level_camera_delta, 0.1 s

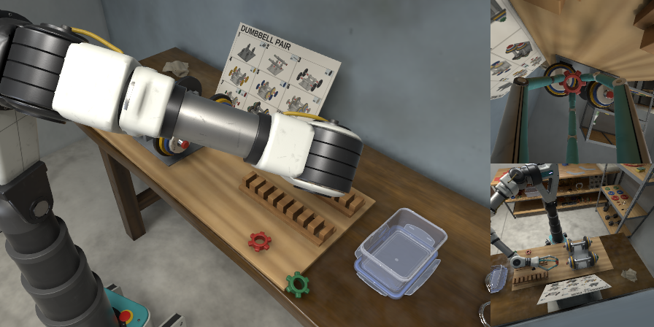R -12 697 920, -63 44 65, -76 -17 -63, 35, tips 0 -24 198, 21 13 199, -20 12 198. Base. Camera 797, 0 66 75, 100 0 0

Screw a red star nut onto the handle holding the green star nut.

R501498527483516550485t500512497i484490495m515491495 B500500500
